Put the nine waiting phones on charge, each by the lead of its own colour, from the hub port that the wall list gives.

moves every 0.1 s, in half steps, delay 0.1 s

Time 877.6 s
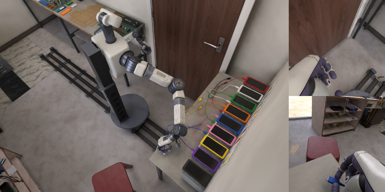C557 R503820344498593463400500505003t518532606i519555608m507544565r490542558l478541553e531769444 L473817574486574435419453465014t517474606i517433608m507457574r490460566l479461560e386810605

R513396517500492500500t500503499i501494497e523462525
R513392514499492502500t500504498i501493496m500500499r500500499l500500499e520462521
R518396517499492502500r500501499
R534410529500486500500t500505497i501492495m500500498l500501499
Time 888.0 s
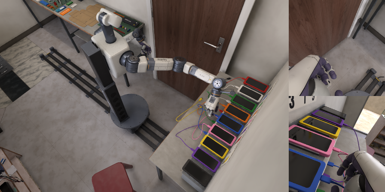C557 R592794399521595475430497429012t517528607i517566608m507543573r490541562l478539556e539758484 L473817574486574434419453465014t517474606i517433608m507457574r490460566l479461560e386810605

R500500500r500500502
Rr500500502l501500502
R498496503t500498500i500502500r500500502
R486480517500492500500l500500502
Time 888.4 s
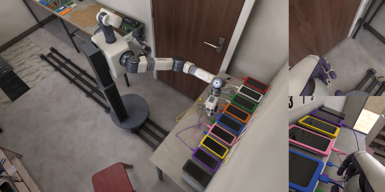C557 R592794399521595475430497429012t518528606i517566608m507544574r490541564l479539558e538758486 L473817574486574434419453465014t517474606i517433608m507457574r490460566l479461560e386810605

R476466534498480499500r500499501e488492569
R475470548499470497500e478496587
R479486553499466497500e474502582
R485502551498464496500
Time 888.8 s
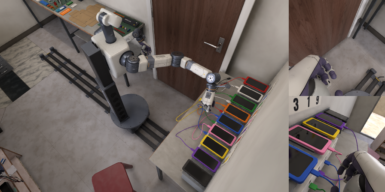C557 R588789406526594479442497419014t517526606i517568608m507544574r490540566l479539560e536757497 L472817574486574434419453465014t517474606i517433608m507457574r490460566l479461560e386810605

R488510553499464495500
R488510553500464496500
R488508553499464497500
R488510553499464497500e463514553
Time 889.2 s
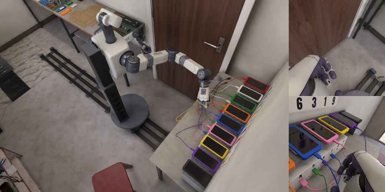C557 R585790418534593486465498406014t517526606i517568608m507544574r490540566l479539560e529759512 L473817574486574434419453465014t517474606i517433608m507457574r490460566l479461560e386810605

R488510553500464496500e459530543
R489510551500464496500e459538536
R489510551500464496500e458544529
R491510552500464496500e458548522
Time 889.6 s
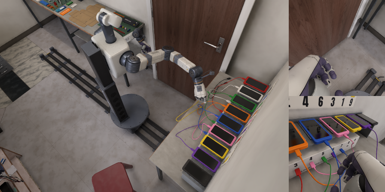C557 R583792429539592495490499400015t517526606i517568608m507544574r490540566l479539560e520764522 L473817574486574434419453465014t517474606i517433608m507457574r490460566l479461560e386810605

R490512554502462497500e455554514
R490516554502462497500e453564505
R489524551502464497500e450576494
R490538550502464497500e443586483
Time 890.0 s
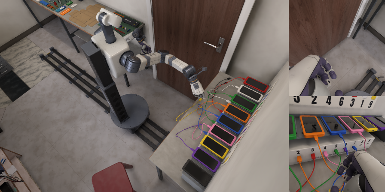C557 R580795441541591506517499401015t517526606i517568608m507544574r490540566l479539560e511776525 L472817574486574434419453465014t517474606i517433608m507457574r490460566l479461560e386810605

R491554548502464497500e435590472
R491574539502468497500e424600456
R493590533504472498500e417602441
R494588527504476498500e420590435
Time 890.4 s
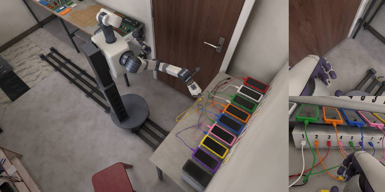C557 R578808450540590517540499408015t517526606i517568608m507544574r490540566l479539560e497795520 L473817574486574434419453465014t517474606i517433608m507457574r490460566l479461560e386810605

R496572519504482498500e433568441
R498540511e460538461
R501514503e486512485
hold
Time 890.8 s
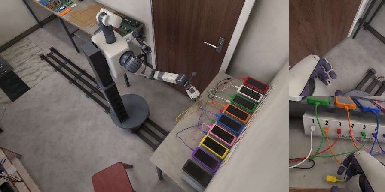C557 R578820454539589523550500413015t517526606i517568608m507544574r490540566l479539560e484809508 L473817574486574434419453465014t517474606i517433608m507457574r490460566l479461560e386810605

hold
R514526487500496500500e494520462
R529550477500494500500e489536427
R527558476500494500500e482536423
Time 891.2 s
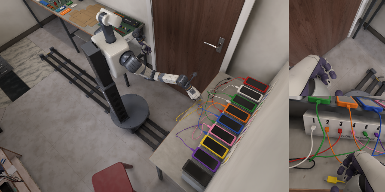C557 R580823453539589523551500414015t517526606i517568608m507544574r490540566l479539560e483810506 L472817574486574434419453465014t517474606i517433608m507457574r490460566l479461560e386810605

R518548485e481524441
R508538493e480518459
R503526499e483512474
R500514500
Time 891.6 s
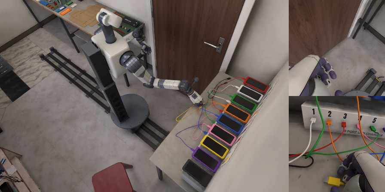C557 R583833450538589524553500415015t517526606i517568608m507544574r490540566l479539560e480816492 L473817574486574434419453465014t517474606i517433608m507457574r490460566l479461560e386810605

hold
Rt499499500
hold
Rt500505500i500495500
Rt500505500
hold
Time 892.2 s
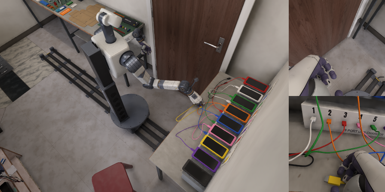C557 R583833450539589524553500415012t518528606i517566608m507544574r490540566l479539560e479817491 L472817574486574434419453465014t517474606i517433608m507457574r490460566l479461560e386810605

Ri501495500
hold
Rt499502500i500495500
Rt499503500i500495500
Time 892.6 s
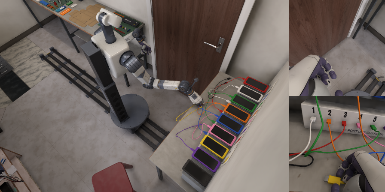C557 R583833450539589524553500415006t518531606i518560608m507544574r490540566l479539560e479817491 L472817574486574434419453465014t517474606i517433608m507457574r490460566l479461560e386810605

Rt499500500i500499500
Rt500502499i501497498m500500498r500501498l500500498
Rt500506497i501494496m500500497r500500497l501500497
Rm500500497r500500497
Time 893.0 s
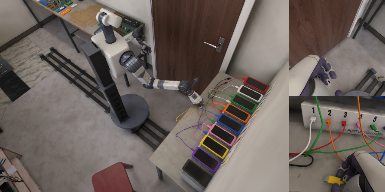C557 R583833450539589524553500415005t518532606i518559607m507544573r490540565l478539559e479817491 L472817574486574434419453465014t517474606i517433608m507457574r490460566l479461560e386810605

R500498500t500507497i501492496m500500497r500500497l501501497e498502492
R500492500m500500497r500500497e497504485
R500484500t500505498i501493497m500500497r500500497l500500498e499504481
R500476500t500503499i501495498m500500497r500500497l500500498e502504480
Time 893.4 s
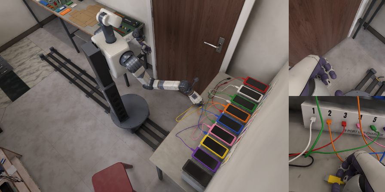C557 R583832450538589524553500415004t518533606i518560608m507544569r490540561l479540555e479817489 L473817574486574434419453465014t517474606i517433608m507457574r490460566l479461560e386810605

R500466500t500502499m500500497l500500498e504504470
R500460500m500500497r500501498l500501498e505504464
R500472500m500501498e505502475
Rr499502499
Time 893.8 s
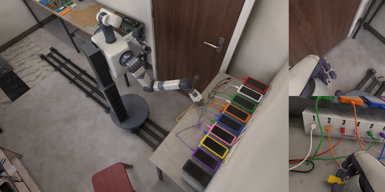C557 R583825450539589524553500415004t518533606i518560608m507544565r490541558l479540553e479818483 L473817574486574434419453465014t517474606i517433608m507457574r490460566l479461560e386810605

hold
hold
R495462501498502499500e505500487
R488426500495504497500e519496488
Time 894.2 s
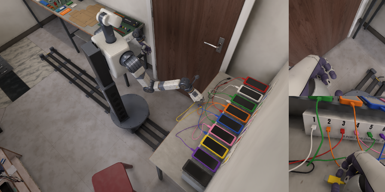C557 R583825450538589524553500415005t518533606i518560608m507545565r490542557l478541552e480818482 L473817574486574434419453465014t517474606i517433608m507457574r490460566l479461560e386810605

R482406492493506496500e527492493
R479404484491508495500t500503498i501494497e531490495
R474410469489508496500i501495498e530490485
R472416456489506496500t499502499e528492475
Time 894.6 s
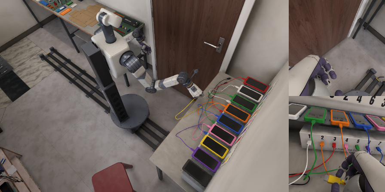C557 R579805447543589517548493413005t518533606i518560608m507545565r490542557l478541552e484817480 L473817574486574434419453465014t517474606i517433608m507457574r490460566l479461560e386810605

R470420448488506493500e526494467
R469422445486506492500
R467424444485508494500
R467422444485508494500
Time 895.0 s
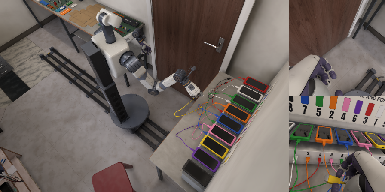C557 R573788436547588506544483412005t518533606i518560608m507545565r490542557l478541552e490815474 L473817574486574434419453465014t517474606i517433608m507457574r490460566l479461560e386810605

R467424444485506494500
R466424443485504494500
R466426443485504494500e528480447
R466424443485504494500e527476442
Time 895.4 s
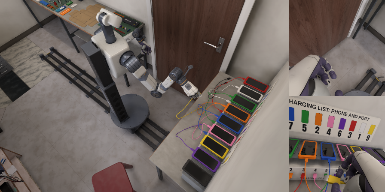C557 R566772424551586495539472412005t518533606i518560608m507545565r490542557l478541552e496812466 L473817574486574434419453465014t517474606i517433608m507457574r490460566l479461560e386810605

R466426443485504494500
R466426443485502494500
R466426443483502493500
R466424446485502494500
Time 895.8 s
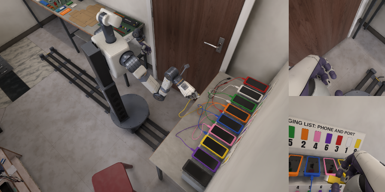C557 R559756412555582485536460415005t518533606i518560608m507545565r490542557l478541552e502806454 L473817574486574434419453465014t517474606i517433608m507457574r490460566l479461560e386810605

R469422450485502494500
R470418453485502494500e530448439
R472416456487502495500e530442436
R473410459489502496500e531434437
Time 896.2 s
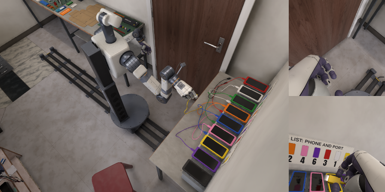C557 R553740401558577476532450419005t518533606i518560608m507545565r490542557l478541552e509798443 L473817574486574434419453465014t517474606i517433608m507457574r490460566l479461560e386810605

R476408465489502496500e531426442
R478408469489500496500e526422443
R480406470490500497500e521420443
R482406471490500497500e516416447
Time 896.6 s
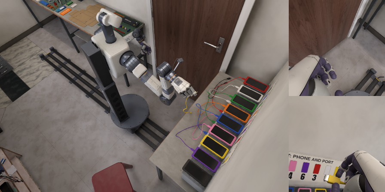C557 R548721393560574470530443423005t518533606i518560608m507545565r490542557l478541552e515783430 L473817574486574434419453465014t517474606i517433608m507457574r490460566l479461560e386810605

R481404473491500495500e509416448
R481406473491500495500
R482414476491500495500
R484428479492500498500
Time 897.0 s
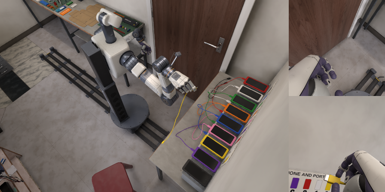C557 R544701387562570465529438427005t518533606i518560608m507545565r490542557l478541552e517765419 L473817574486574434419453465014t517474606i517433608m507457574r490460566l479461560e386810605

R491456488
R499484495498500499500
hold
hold
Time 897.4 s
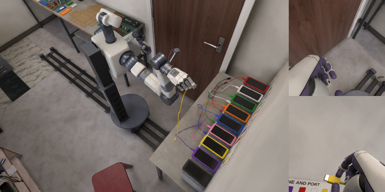C557 R543693385563569463528436429005t518533606i518560608m507545565r490542557l478541552e517756414 L472817574486574434419453465014t517474606i517433608m507457574r490460566l479461560e386810605

hold
hold
hold
hold
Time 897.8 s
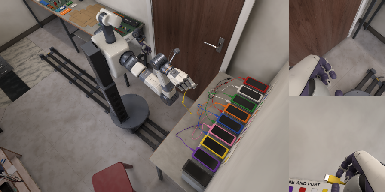C557 R543693385563568463528436429005t518533606i518560608m507545565r490542557l478541552e517757415 L473817574486574434419453465014t517474606i517433608m507457574r490460566l479461560e386810605

R500500500
hold
hold
hold
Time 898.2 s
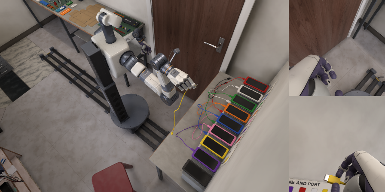C557 R543693385563568463528436429005t518533606i518560608m507545565r490542557l478541552e517757415 L473817574486574434419453465014t517474606i517433608m507457574r490460566l479461560e386810605

hold
hold
hold
hold
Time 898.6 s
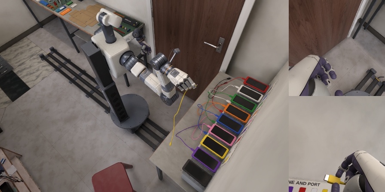C557 R543693385563568463528436429005t518533606i518560608m507545565r490542557l478541552e517757415 L473817574486574434419453465014t517474606i517433608m507457574r490460566l479461560e386810605

hold
hold
hold
hold
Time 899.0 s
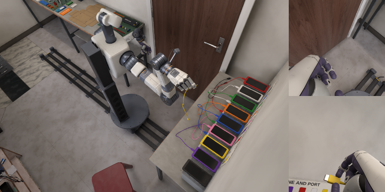C557 R543693385563568463528436429005t518533606i518560608m507545565r490542557l478541552e517757415 L473817574486574434419453465014t517474606i517433608m507457574r490460566l479461560e386810605

hold
hold
hold
hold
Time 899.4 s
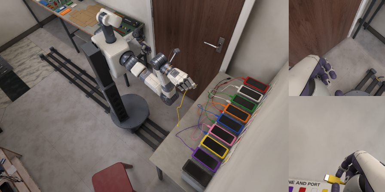C557 R543693385563568463528436429005t518533606i518560608m507545565r490542557l478541552e517757415 L473817574486574434419453465014t517474606i517433608m507457574r490460566l479461560e386810605

hold
hold
hold
hold
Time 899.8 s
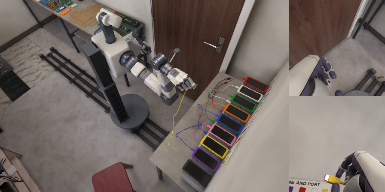C557 R543693385563568463528436429005t518533606i518560608m507545565r490542557l478541552e517757415 L473817574486574434419453465014t517474606i517433608m507457574r490460566l479461560e386810605

hold
hold
hold
hold
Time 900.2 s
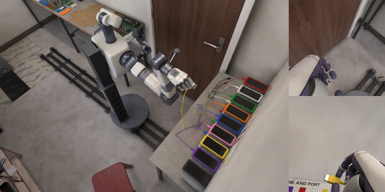C557 R543693385563568463528436429005t518533606i518560608m507545565r490542557l478541552e517757415 L473817574486574434419453465014t517474606i517433608m507457574r490460566l479461560e386810605

hold
hold
hold
hold
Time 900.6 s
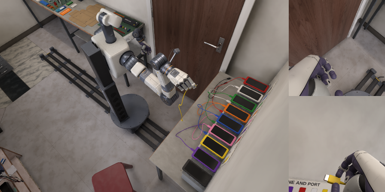C557 R543693385563568463528436429005t518533606i518560608m507545565r490542557l478541552e517757415 L473817574486574434419453465014t517474606i517433608m507457574r490460566l479461560e386810605

hold
hold
hold
hold
